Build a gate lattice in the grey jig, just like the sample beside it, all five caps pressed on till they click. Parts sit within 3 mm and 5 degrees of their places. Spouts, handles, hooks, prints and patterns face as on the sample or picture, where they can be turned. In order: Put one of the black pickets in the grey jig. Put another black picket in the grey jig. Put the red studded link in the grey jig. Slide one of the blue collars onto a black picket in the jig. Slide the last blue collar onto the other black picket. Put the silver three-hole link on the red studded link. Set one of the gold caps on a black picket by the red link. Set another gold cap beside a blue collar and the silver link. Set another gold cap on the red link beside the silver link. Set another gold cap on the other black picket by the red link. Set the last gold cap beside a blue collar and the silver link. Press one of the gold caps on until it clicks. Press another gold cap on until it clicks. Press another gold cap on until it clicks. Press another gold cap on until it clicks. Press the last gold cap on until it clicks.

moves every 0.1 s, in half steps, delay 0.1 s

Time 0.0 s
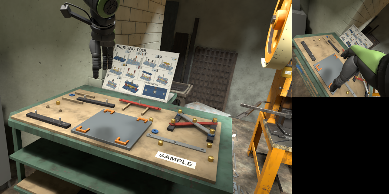C519 R464535416500600500494500600096t515488623i521606624m504606625r487607622e503424382

hold
B500500504
B500500515
B500500530
R496500501 B500500544
B500500555
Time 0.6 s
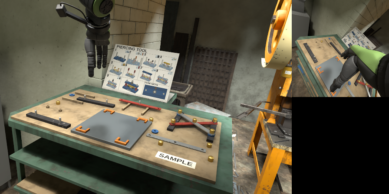C519 R458535420500600500488500599096t515488623i521606624m504606625r487607622e500424387

R496500501 B500500563
B500500569
R498498501 B500500572
B500500571
B500500567
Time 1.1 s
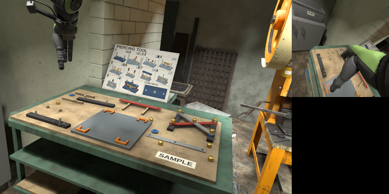C519 R428535431500600500463500593096t515488623i521606624m504606625r487607622e477424408

B500500560
B500500551
B500500539
R504500499 B500500525
B501500511
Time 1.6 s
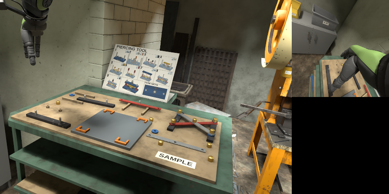C519 R403535433500600500446500584096t515488623i521606624m504606625r487607622e454424422

R504500499 B507500502
B518500499
B532500499
B544500499
B554500500
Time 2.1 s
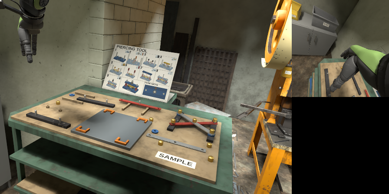C519 R398535441499600501445499584096t515488623i521606624m504606625r487607622e449424429

B559500500
B561500500
B559500500
B553500500
B544500500
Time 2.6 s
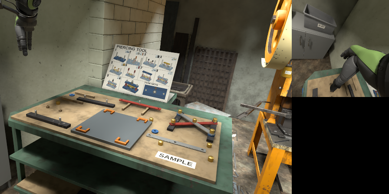C519 R379535469500600500445500584096t515488623i521606624m504606625r487607622e432424455

B532500500
B518500500
B506500497
B500500487
B499500471
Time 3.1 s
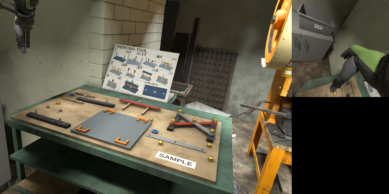C519 R373535479500600500446500584096t515488623i521606624m504606625r487607622e423424468

R504500499 B499500455
B500500442
B500500435
B500500432
R501498497 B500500435
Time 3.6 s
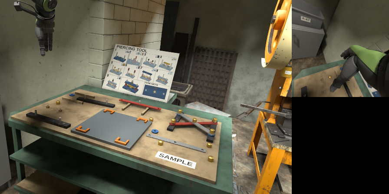C519 R398536476500600500463500593096t515488623i521606624m504606625r487607622e443425457

B500500442
B500500453
B500500467
R496500501 B500500484
R494500502
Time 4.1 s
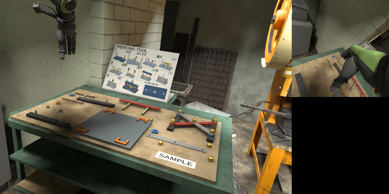C519 R420535468500600500481500598096t515488623i521606624m504606625r487607622e463425440

hold
hold
R500500500
hold
hold
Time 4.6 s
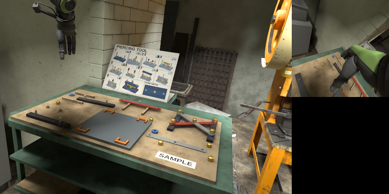C519 R420535469500600500481500598096t515488623i521606624m504606625r487607622e463424440

hold
hold
hold
Ri499500500m500490500r500497501
Ri497500500m500466493r500476499
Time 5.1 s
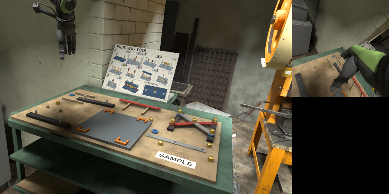C519 R420535469500600500481500598096t515488623i521606624m504606625r487607622e463424440

Ri495500500m501446471r501442481
Ri495500500m502453457r502441455
Rm501475463r503465450
Rm501493481r501492467
Rm501498493r500501488
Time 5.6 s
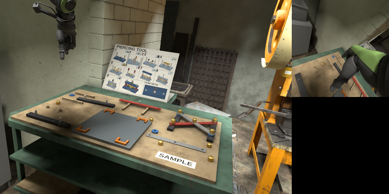C519 R420535469500600500481500598072t515488623i515605624m506544581r490540574e463424440

Rm500500495r500500495
Rm500500496
Rt500502501i500494502
R510502492500500504500t500511501i500484500
R521506483500500511500t500512501i500484498
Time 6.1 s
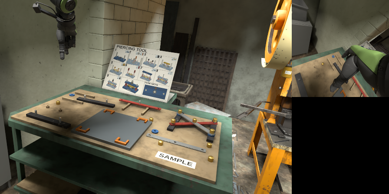C519 R420535469500600500481500598069t515489623i515602625m506544574r490540566e463424440

R526510474502500516500t500513501i500489494
R523516471505502517500i501488483
R516522470505504517500i501489486
R508528471507506517500t500500497i501491490
R503532471507508517500t500505493i500498498
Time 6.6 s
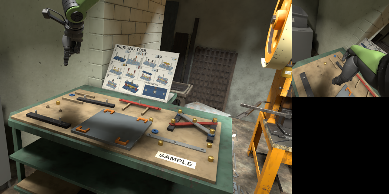C519 R425540462484599504483494598041t515504625i516577609m506544574r490540566e486443416

R505536470507512517500t500510485i500497500
R507540469506514515500t500511484
R503544469508518514500t500509489
R499548470507520512500t500501502i501496499
R494550470504522511500t500498500i500500499
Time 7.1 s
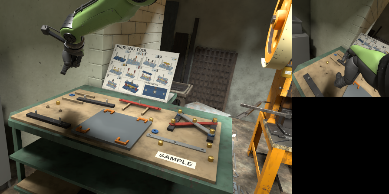C519 R425551454472595513498486599025t516518608i516573608m506544574r490540566e492475384

R491554471499524509500t500502497i500500499
R485560474497526508500t501509495i501494498m500500498r500501498
R478566472494526507500t501515495i502488495m500500497r500500497
R469568471491526506500t501501500i500503501m500500501r500500501
R465572471486522503500t500496501m500500502
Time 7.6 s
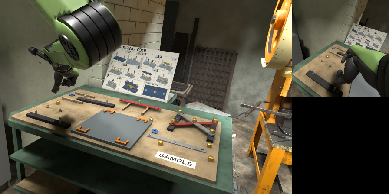C519 R422567447468593518522488597011t517527605i518564604m506544572r490540564e473505354

R464574474483516500500
R474566482487510499500
R488552492493504499500
R499530496497500499500
R499510498
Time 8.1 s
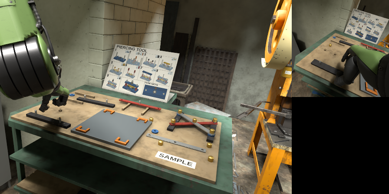C519 R415584442470595512532498595022t516521606i517573607m506544574r490540566e448521345

hold
hold
R496510506497502499500
R492524512496504500500
R486540519496504501500
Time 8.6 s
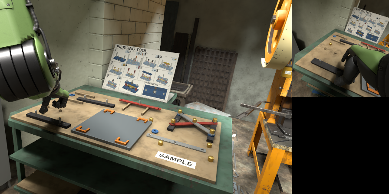C519 R414586443470595511533500595022t516521606i517573607m506544574r490540566e446522346

R487548520496504501500
R491548514
R496544506497500499500
R500532500
R502522499500500500500
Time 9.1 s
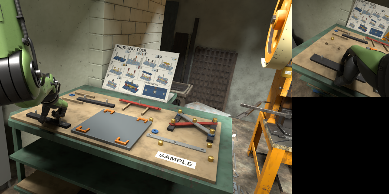C519 R412598446470595508534503594022t516521606i517573607m506544574r490540566e437528350

R502518499
R500514500
R500510500i499500501
hold
Ri499501501
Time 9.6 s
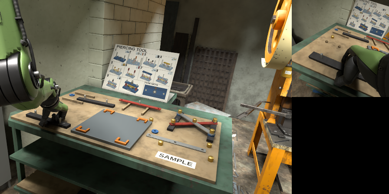C519 R412601446470595509534502594022t516521606i517572607m506543573r490540566e436529351

Rm500500502
hold
hold
Ri499502502
Rt500499501
Rm500501502
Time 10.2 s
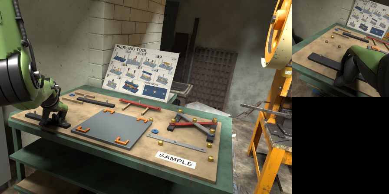C519 R412601446470595509534502594021t517521606i517572607m506543574r490540566e436529352

Ri499503502
hold
hold
Ri499504502
Rm500501502
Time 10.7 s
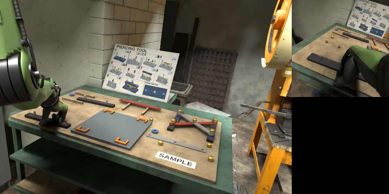C519 R412601446470595509534502594022t517521606i517572607m506543574r490540566e436529352

hold
hold
R498506494500498500500i500497502m500500501
R496504491499496498500i500496501
R497504493i501495500
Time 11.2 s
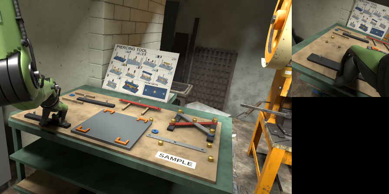C519 R412600446470595510533501594022t517520607i517571608m506544575r490540566e436528351

R497504493i501495500m500500499
Ri501495500
Ri501495500
Ri500495500
Ri500495500
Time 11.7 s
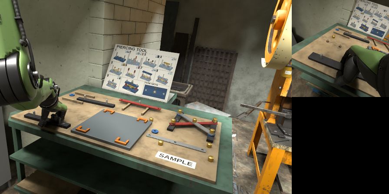C519 R411601445471595509533501595017t517521606i518563608m506544574r490540566e436528351

Ri500497500
Rt500505499i501496498m500500499r500500499
Rt501510497i502492495m500500497r500500497
Rt501514496i502489494m500500497
R500500500i502489494m500500497r500500497
R501492502t500512496i502485493m500500497r500500497
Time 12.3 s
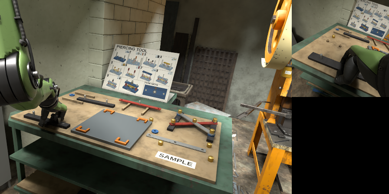C519 R411601445470595509533502595012t517525606i519561608m506544571r490540564e435528350

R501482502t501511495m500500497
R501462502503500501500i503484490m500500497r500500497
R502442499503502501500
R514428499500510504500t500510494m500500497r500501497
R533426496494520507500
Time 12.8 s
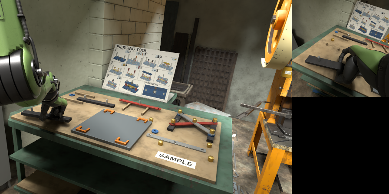C519 R412593445470595509533501594010t517527608i527560609m506544567r490540560e439527349

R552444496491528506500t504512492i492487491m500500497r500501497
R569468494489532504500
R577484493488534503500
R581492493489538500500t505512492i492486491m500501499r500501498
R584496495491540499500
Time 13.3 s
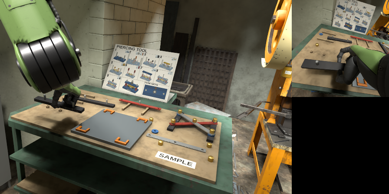C519 R427581444469594510556510582009t515527609i529560608m506544563r490542557e458517351

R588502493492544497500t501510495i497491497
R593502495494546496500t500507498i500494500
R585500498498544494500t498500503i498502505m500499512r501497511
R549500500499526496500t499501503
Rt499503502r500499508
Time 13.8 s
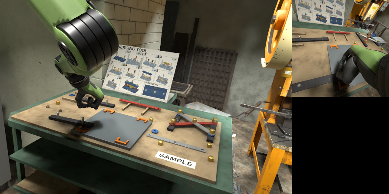C519 R451581443476596515584513553000t518537605i520548605m506544565r490541558e472507358

Rt500505501i500501501
R497498499500498500500t500499500i499506501
R490492497499486498500t500490499i498514500
R483482496498472494500t499482500i498520499
R474472495500466494500
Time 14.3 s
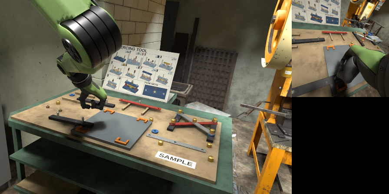C519 R452580442477596515584512553000t517536607i518558608m506544574r490540566e473506358

R468466495500466496500i499508500
R466464496501464493500t500497499
R466462496501464493500
R465464494502464495500
R465466494502466495500
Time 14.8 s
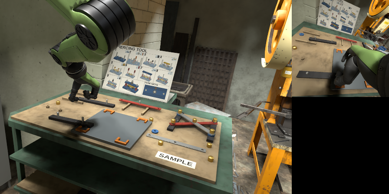C519 R444571441479598508563507578022t517521606i517573608m506544574r490540566e479499359

R470470495501466493500
R474476495501466493500
R485486495500478496500
hold
hold
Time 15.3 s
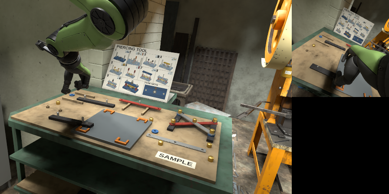C519 R437564440483599504538503593022t517521606i517573608m506544574r490540566e484492362

hold
R500504500
R500514500e500516500
R498530501e501532502
R498544501e497546499
